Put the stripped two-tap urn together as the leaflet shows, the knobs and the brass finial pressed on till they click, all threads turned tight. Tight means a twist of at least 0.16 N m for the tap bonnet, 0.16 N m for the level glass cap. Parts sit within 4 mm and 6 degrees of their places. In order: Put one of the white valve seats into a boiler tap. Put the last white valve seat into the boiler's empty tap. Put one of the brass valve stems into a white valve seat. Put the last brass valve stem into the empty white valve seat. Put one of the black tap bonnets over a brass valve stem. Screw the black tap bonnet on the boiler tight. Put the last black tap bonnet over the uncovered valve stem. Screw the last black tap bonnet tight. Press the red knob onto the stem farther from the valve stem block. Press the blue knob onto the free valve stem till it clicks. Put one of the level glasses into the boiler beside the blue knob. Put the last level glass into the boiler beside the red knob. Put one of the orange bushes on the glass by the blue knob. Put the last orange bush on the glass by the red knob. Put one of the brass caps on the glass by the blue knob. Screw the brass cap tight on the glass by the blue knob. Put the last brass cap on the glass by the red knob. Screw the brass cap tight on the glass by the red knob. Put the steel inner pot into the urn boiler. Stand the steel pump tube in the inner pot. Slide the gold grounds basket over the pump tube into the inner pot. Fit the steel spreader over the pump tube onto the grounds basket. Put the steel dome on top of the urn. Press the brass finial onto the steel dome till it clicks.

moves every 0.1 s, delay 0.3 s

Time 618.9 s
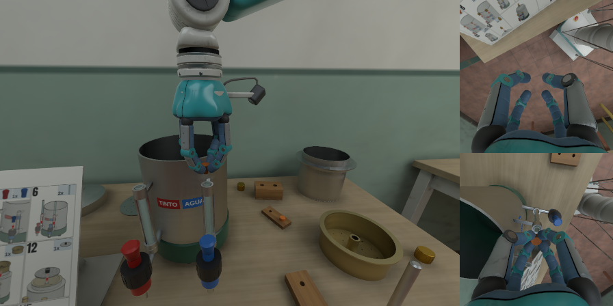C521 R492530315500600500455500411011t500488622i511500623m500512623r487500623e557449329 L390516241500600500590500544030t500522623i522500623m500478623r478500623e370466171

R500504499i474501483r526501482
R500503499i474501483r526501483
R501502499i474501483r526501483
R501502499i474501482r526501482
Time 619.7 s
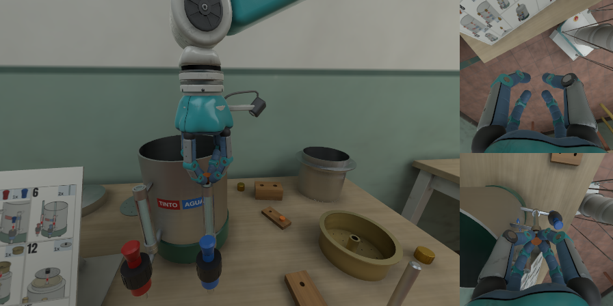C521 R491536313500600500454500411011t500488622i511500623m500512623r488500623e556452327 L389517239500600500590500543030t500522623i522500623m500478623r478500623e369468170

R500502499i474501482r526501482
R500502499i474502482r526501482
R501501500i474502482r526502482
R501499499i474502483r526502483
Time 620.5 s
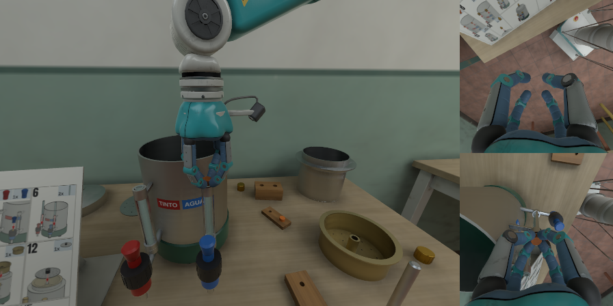C521 R491538313500600500454500411011t500488622i511500623m500512623r488500623e555453327 L389518239500600500590500543030t500522623i522500623m500478623r478500623e369468170

Ri474502483r526502483
Rt500513493i477502486m500478486r523501486
Rt500506497i490501495m500490495r510501495
R501499500t500499500i501500500m500501500r499500500
Rt500498500i502500500m500502500r498500500
Rt500497500i503500500m500503500r497500500
Rt500496500i503500500m500503500r497500500
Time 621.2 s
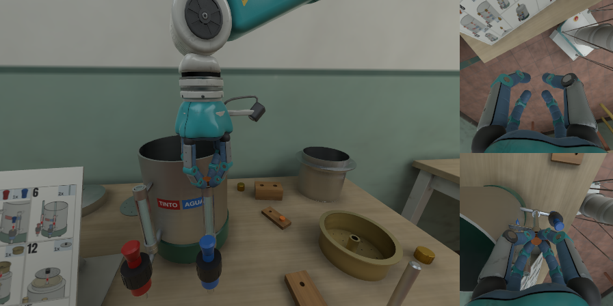C521 R491537313500600500454500411012t500488623i512500624m500513623r487500623e555453327 L389517239500600500590500543030t500522623i522500623m500478623r478500623e369468170

Rt500494500i507500500m500506500r494500500
Rt500496500r495500500
Rr497500500
hold
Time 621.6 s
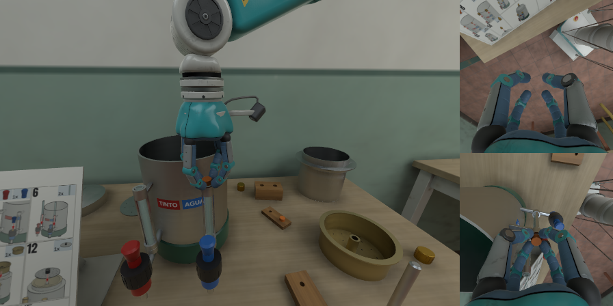C521 R492538313500600500454500411020t500483623i515500624m500516623r484500623e555453327 L389517239500600500590500543030t500522623i522500623m500478623r478500623e369468170

Rt500499501
hold
Rt500499500
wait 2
R500494499t500498500i502500500m500502500r498500500
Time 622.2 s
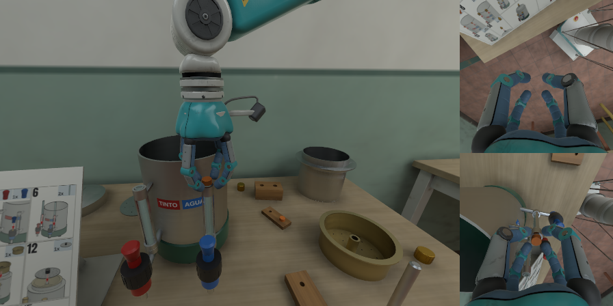C521 R492538313500600500454500411028t500480624i521500624m500521623r480500623e555453327 L389517239500600500590500543030t500522623i522500623m500478623r478500623e369468170

R500489499t500492500i508500499m500508500r491500500
R502483500
R505481501
R514484503i503500500
R524489506
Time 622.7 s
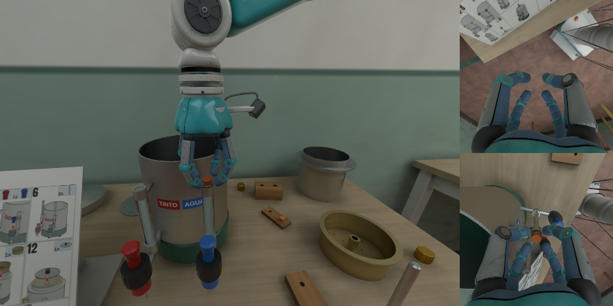C521 R491536313500600500454500411033t500477623i523500623m500523623r478500623e556452327 L389517239500600500590500543030t500522623i522500623m500478623r478500623e369468170

R531496510
R536503514500499500500
R540511518
R541517521
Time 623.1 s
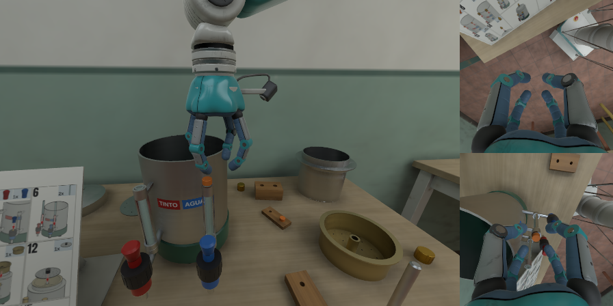C521 R497529314500600500454500411044t500471623i528500623m500528623r471500623e563449327 L389518239500600500590500543030t500522623i522500623m500478623r478500623e369468170

R539522522500499500500e533510496
R536526524e528511496
R533530526e523514497
R531534527500499500500
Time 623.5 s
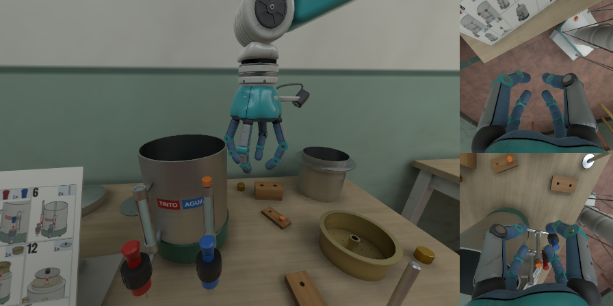C521 R516535324500600500455500411044t500471623i529500623m500529623r471500623e584453325 L389517239500600500590500543030t500522623i522500623m500478623r478500623e369468170

R529539529
R525541530501499500500
R521543529
R517544528500499500500
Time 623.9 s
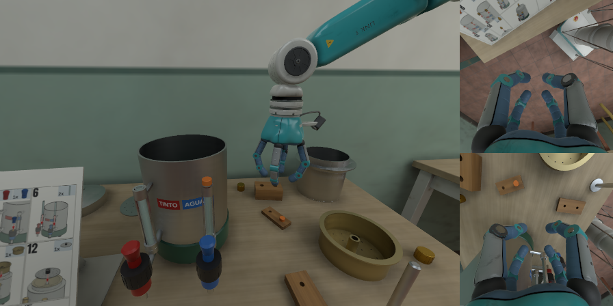C521 R531550335500600499456500410044t500471623i529500623m500529623r471500623e592460325 L389518239500600500590500543030t500522623i522500623m500478623r478500623e369468170

R513542525
R509536520e490522505
R505529514501500501500e489518504
R503524509
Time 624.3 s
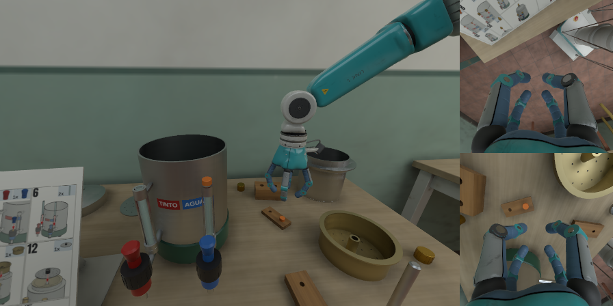C521 R539567347500600499458500409044t500471623i529500623m500529623r471500623e591469326 L389518239500600500590500543030t500522623i522500623m500478623r478500623e369468170

R501516504
R500509501
R500503499
hold
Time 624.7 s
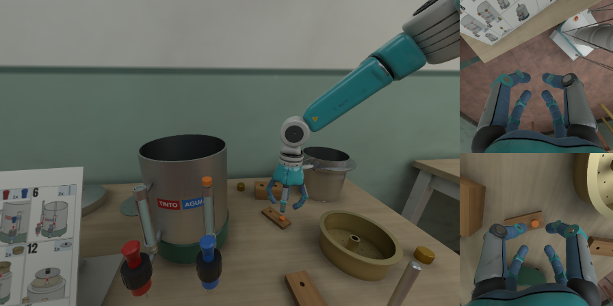C521 R542582354500600500458500409044t500471623i529500623m500529623r471500623e587478328 L389517239500600500590500543030t500522623i522500623m500478623r478500623e369468170

hold
hold
hold
R501502500t500505500i496500500m500494500r506500500
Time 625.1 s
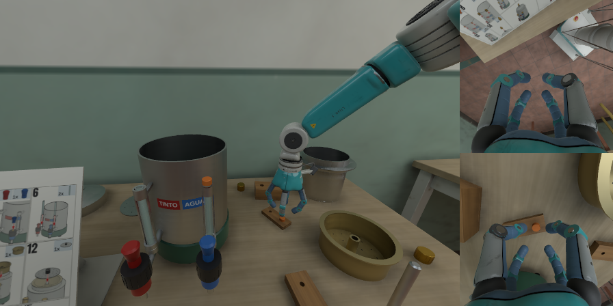C521 R542585354500600500458500409044t500471623i529500623m500529623r471500623e586480328 L389518239500600500590500543030t500522623i522500623m500478623r478500623e369468170

R501506500
R500511500t500505500i496500500m500494500r506500500
R499515500t500505500i495500500m500494500r506500500
R500516500t500505500m500494500r506500500
R500513500t500505500i495500500m500494500r506500500
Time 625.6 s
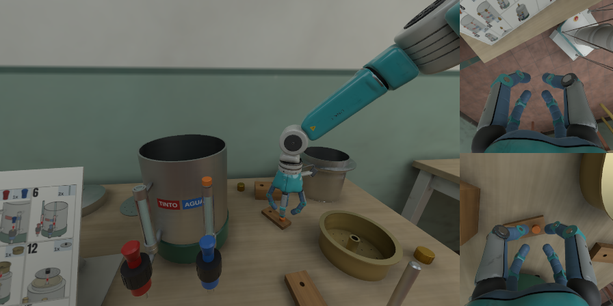C521 R542587354500600500458500409035t500476623i526500623m500524623r475500623e586481328 L389518239500600500590500543030t500522623i522500623m500478623r478500623e369468170

R501508499t500505500i495500500m500494499r506500499
R500504499t500505500i495500500m500494499r506500499
Rt500505500i495500500m500494500r506500500
Rt500505500i495500500r505500500
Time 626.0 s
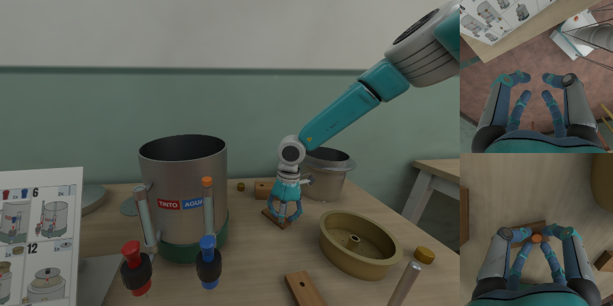C521 R542594354500600500458500409023t500481623i521500623m500518624r482500624e583486328 L389518239500600500590500543030t500522623i522500623m500478623r478500623e369468170

R501499500t500501500i495500500m500500499r505500500
Ri495500500m500500499r501500500
Rt500507496i491500495m500488494r510500494
Rt500514492i482500489m500479489r519500488
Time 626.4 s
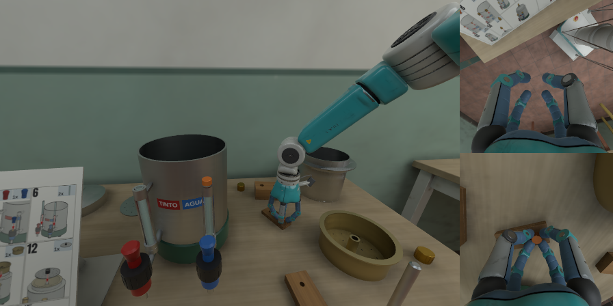C521 R542594354500600500458500409014t500486624i516500623m500514624r487500624e583487328 L389518239500600500590500543030t500522623i522500623m500478623r478500623e369468170

hold
Rt500513493m500482490
Rr517500490
hold
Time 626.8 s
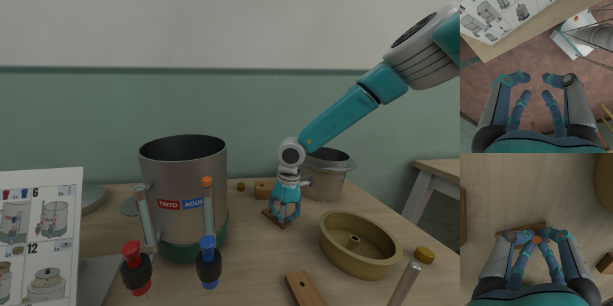C521 R542595354500600500458500409011t500487623i514500623m500512623r489500622e583487328 L389518239500600500590500543030t500522623i522500623m500478623r478500623e369468170

hold
R500494499
R500488499
R499480498
R497472496
R494464491500501499500
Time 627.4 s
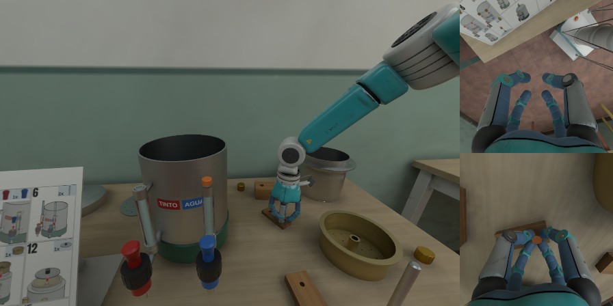C521 R542594354500600500458500409011t500487623i514500623m500511623r489500622e583487328 L389518239500600500590500543030t500522623i522500623m500478623r478500623e369468170

R490458486500502500500
R485452482500503500500i482500489e506467497
R481447479500504500500
R477446477500505500500t500515492i480499487m500480489r519499488
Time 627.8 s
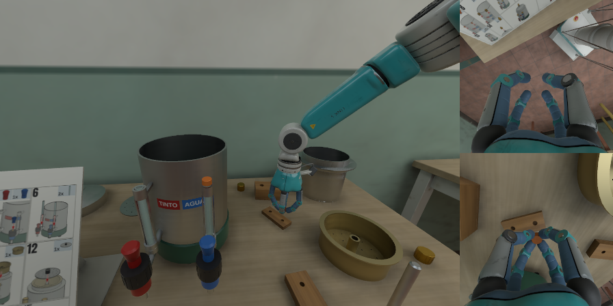C521 R540582352500600500457500410011t500487623i514500623m500511623r489500622e586479328 L389518239500600500590500543030t500522623i522500623m500478623r478500623e369468170

R474447475499506499500t500516491i477499486m500478487r521499487
R471450475499507499500t500518489i475499483m500476484r523499484
R467452476500508500500
R466455476500508500500r523499485e479477500
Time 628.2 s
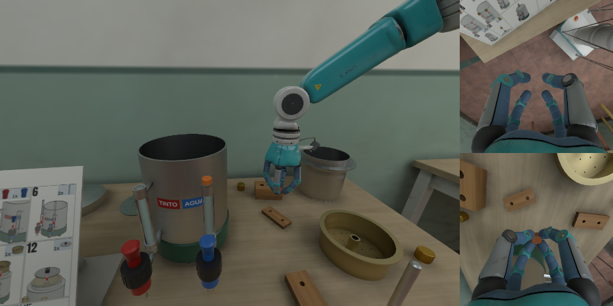C521 R532559346500600501453501412011t500487623i514500623m500511623r489500622e589463329 L390516241500600500590500544030t500522623i522500623m500478623r478500623e370466171

R464459475499508500500t500515491i478499486m500480488r519499488e473478500
R461464476499508500500t500513493i482499489m500484491r516499491
R460468477500508500500i482499489r516499491
R458472478500507500500i482499489r516499491
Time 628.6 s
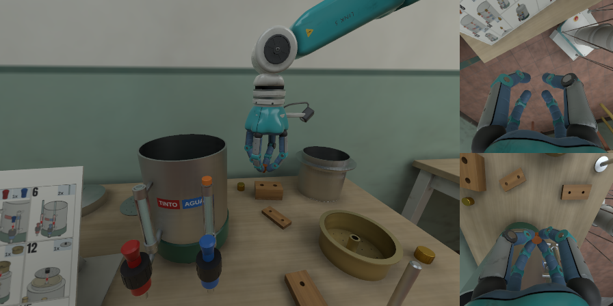C521 R518538335500600501442501418010t500487623i514500623m500511623r490500622e583453329 L390516241500600500590500544030t500522623i522500623m500478623r478500623e370466171

R457478479500506500500i482499489r516499490
R456484480500505500500
R457489482500504500500
R457496483500503500500
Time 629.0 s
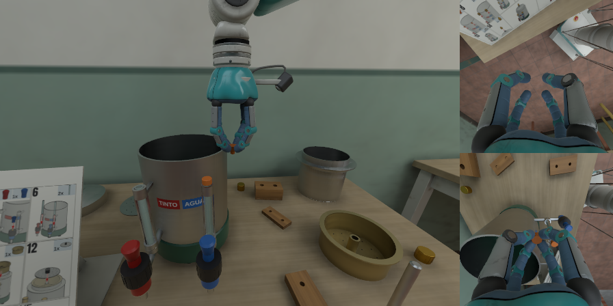C521 R500524325500600500433501426011t500487623i514500623m500511623r489500623e568446328 L390516241500600500590500544030t500522623i522500623m500478623r478500623e370467171

R458501485500503501500i481499489m501483491r516499491
R461508487
R466513489500502500500i481499489m501483491r516499491
R475517492i481499489m501483490r516499490
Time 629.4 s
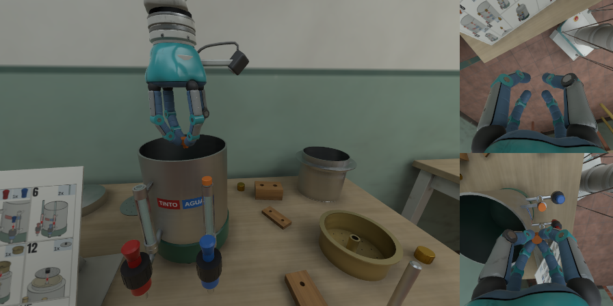C521 R481519317501600500428501430011t500487623i514500623m500511623r490500622e549445326 L390516241500600500590500544030t500522623i522500623m500478623r478500623e370466171

R485518496500501501500i481499489m501483490r516499490
R494514498i481499489m501483490r516499490
R499509499i481499489m501483491r516499491
R500503500i481499489m501483491r516499491
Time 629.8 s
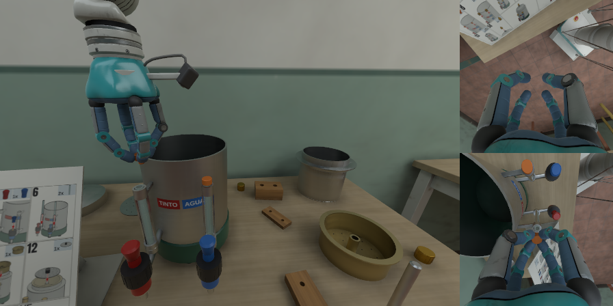C521 R466525312501600500426501432011t500487623i514500623m500512623r489500623e533450322 L390516241500600500590500544030t500522623i522500623m500478623r478500623e370466171

R500500499i481499489m501483491r516498491
Ri481498489m501483490r516498490
R501499499i481498489m501483490r516498490
Ri481498489m501483490r516498490
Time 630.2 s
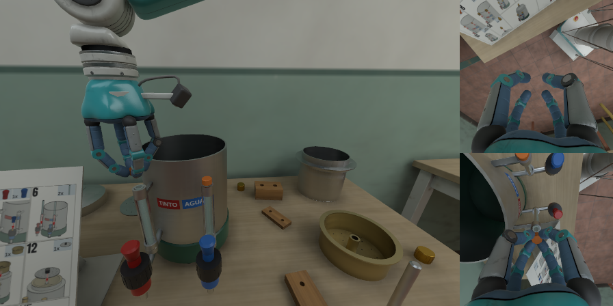C521 R464530312500600500426500433011t500487623i514500623m500512623r489500623e531453322 L390516241500600500590500544030t500522623i522500623m500478623r478500623e370466171

Ri481498489m501483491r516498491
Ri481498489m501483491r516498491
Ri481498489m501483491r516498491
Ri481498489m501483490r516498491
R500501500i481498489m501483490r516498490
R500503500i481498489m501483490r516498490
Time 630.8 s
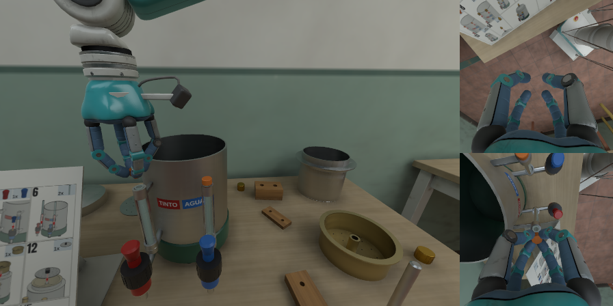C521 R464530312500600500426500433011t500487623i514500623m500512623r489500623e531453322 L390516241500600500590500544030t500522623i522500623m500478623r478500623e370466171

R501505500i481498489m501483490r516498490
R501505500i481498489m501483490r516498491
R500504500i481498489m501483491r516498491
R500503500i481498489m501483491r516498491
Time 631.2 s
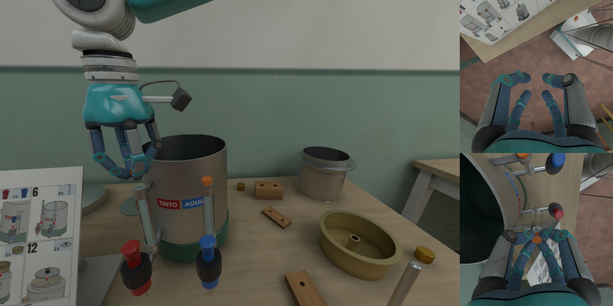C521 R464531312500600500426500433011t500487623i514500623m500511623r489500623e531453323 L390516241500600500590500544030t500522623i522500623m500478623r478500623e370466171

R500503499i481498489m501483491r516498491
R501502499i481498489m501483490r516498491
R501502500i481498489m501483490r516498491
R500502500i481498489m501483490r516498491
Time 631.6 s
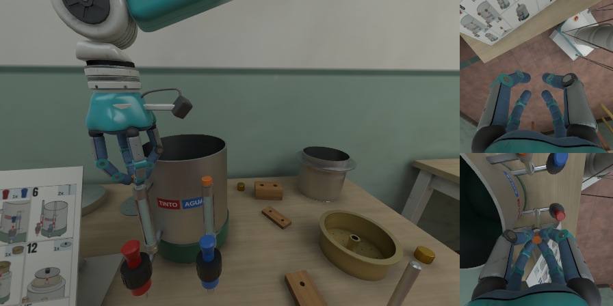C521 R464534313500600500426500433011t500487623i514500623m500512623r489500623e531455323 L390516241500600500590500544030t500522623i522500623m500478623r478500623e370466171

R500502499i481498489m501483490r516498491
R501502499i481498489m501483491r516498491
R501502499i481498489m501483491r516498491
R500502500i481498489m502483491r516498491
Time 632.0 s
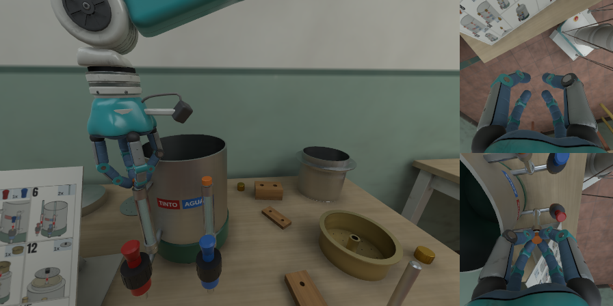C521 R464535313500600500426500433011t500487623i514500623m500511623r489500623e530456323 L390516241500600500590500544030t500522623i522500623m500478623r478500623e370466171

Ri481498489m502483490r516498491
R501498499t500516491i478498486m502479487r520498488
Ri478498486m502479487r520498488
Ri478498486m502480487r519498488
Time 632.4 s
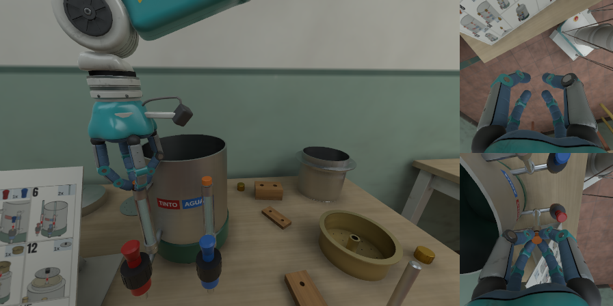C521 R463537311500600500425500433011t500487623i514500623m500511623r489500623e529457320 L389517239500600500590500543030t500522623i522500623m500478623r478500623e369468170

Ri478498486m502480488r519498488
Ri478498486m502480488r519497488
Ri478498486m502480488r519497488
Rt500510495i486498492m501487493r512498493
Rt500502499i497500499m500498499r502500499
Rt500499500i501500500m500501500r499500500
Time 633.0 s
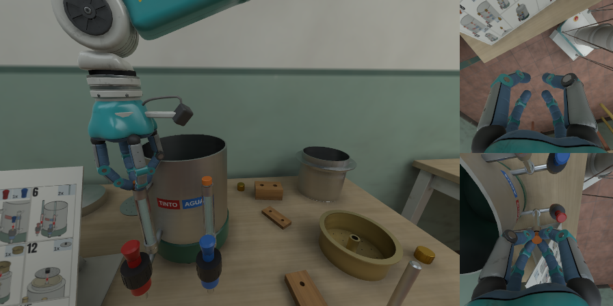C521 R464536313500600500426500433011t500487623i514500623m500511623r490500623e530456323 L390516241500600500590500544030t500522623i522500623m500478623r478500623e370466171

Rt500498500i502500500m500502500r498500500
Rt500497500i503500500m500503500r497500500
Rt500494500i506500500m500507500r492500500
Rm500507500
Rt500497500i502500500m500505500
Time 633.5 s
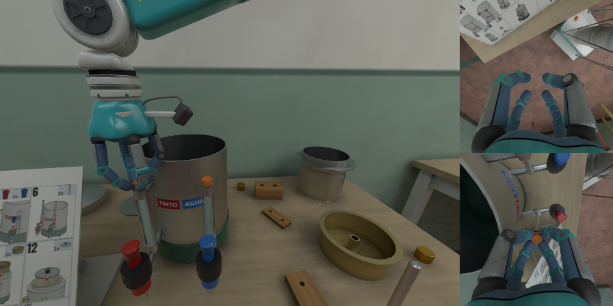C521 R463537311500600500425500433016t500485623i517500623m500514623r487500623e530457320 L389517239500600500590500543030t500522623i522500623m500478623r478500623e369468170

hold
hold
hold
hold
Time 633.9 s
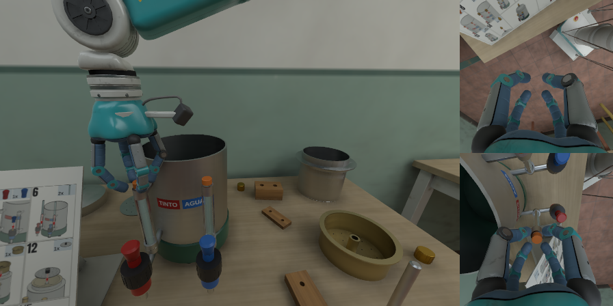C521 R464536313500600500426500433027t500480623i521500623m500520623r480500623e530456323 L390516241500600500590500544030t500522623i522500623m500478623r478500623e370466171

R500495499t500493500i506500500m500506500r493500500
R500489499t500485500i515500500m500515500r485500500
R502481500
R504476500
R510475499i504500500
R517477500
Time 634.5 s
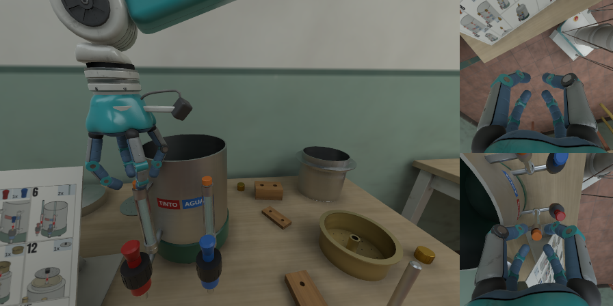C521 R464533313500600500426500433046t500470623i529500623m500529623r471500623e530455323 L390516241500600500590500544030t500522623i522500623m500478623r478500623e370466171

R526482501
R534488502
R542494503
R549499503
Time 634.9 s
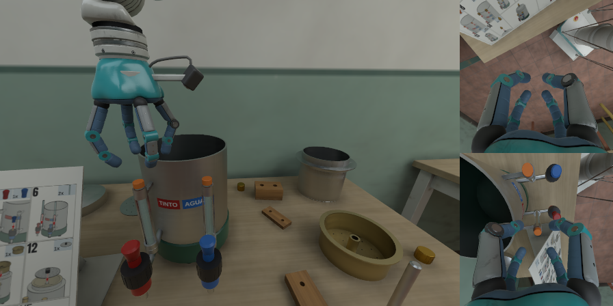C521 R469524311500600500425500433057t500465623i535500623m500535623r465500623e535450321 L389517239500600500590500543030t500522623i522500623m500478623r478500623e369468170

R555504504
R559508504500499499500
R560512504
R558514504
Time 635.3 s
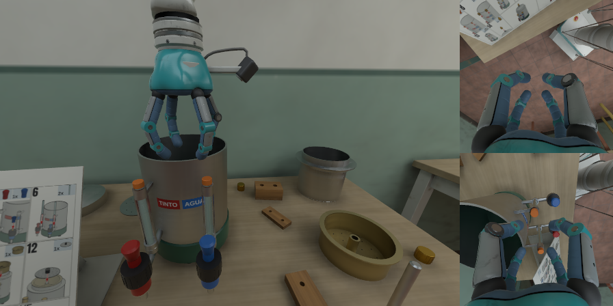C521 R489522315500600500426500433057t500465623i535500623m500535623r465500623e553445327 L390516241500600500590500544030t500522623i522500623m500478623r478500623e370466171

R558516505e554505492
R558518505
R557518504500499500500
R557519504
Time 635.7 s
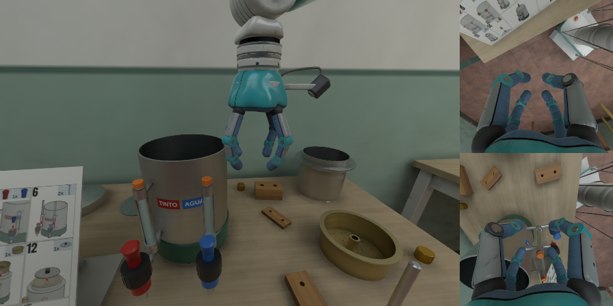C521 R515528317500600500426500432057t500465623i535500623m500535623r465500623e577446328 L390516241500600500590500544030t500522623i522500623m500478623r478500623e370466171

R557520505
R557522505
R556523504500499500500
R555523505
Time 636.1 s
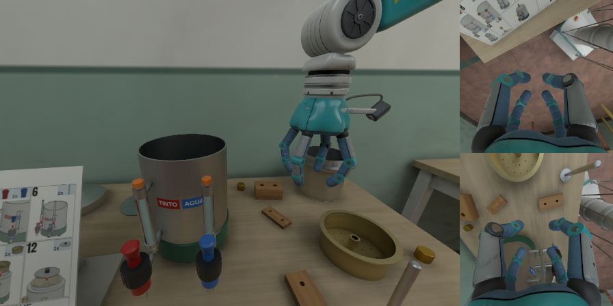C521 R540537319500600500427500431057t500465623i535500623m500535623r465500623e602450321 L390516241500600500590500544030t500522623i522500623m500478623r478500623e370466171

R555523505
R555524505501499499500
R553525505
R553526506500500500500
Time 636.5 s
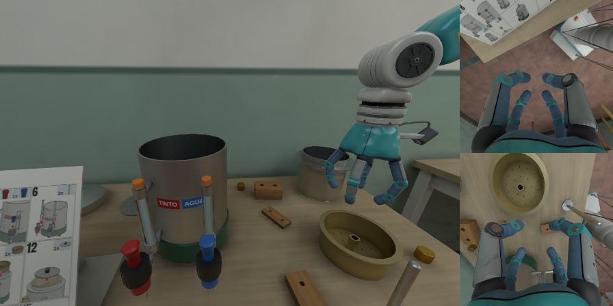C521 R565547322500600500428500431057t500465623i535500623m500535623r465500623e622455307 L390516241500600500590500544030t500522623i522500623m500478623r478500623e370466171

R553527506
R553528505
R551528505
R547527505
